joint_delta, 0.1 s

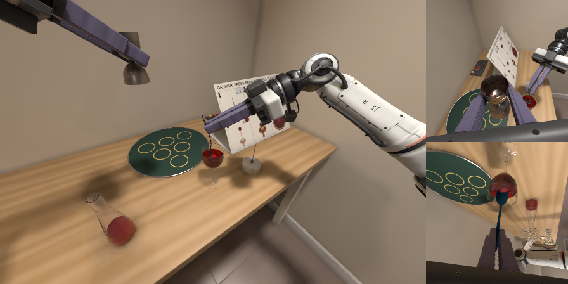R joints 80 34 -58 91 -62 68 142, 483 26 228, -4 87 -50, -100 -4 0, 7. L joints 91 46 -29 108 -93 99 22, 484 178 386, 65 -49 -58, -61 -80 0, 44. Torso joints 235. Base. Head 3 36. Camera 157 4 419, 80 4 -59, 4 -100 0

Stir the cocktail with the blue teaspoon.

R487505497501497497487494 L500500500500500500500490 B500500500
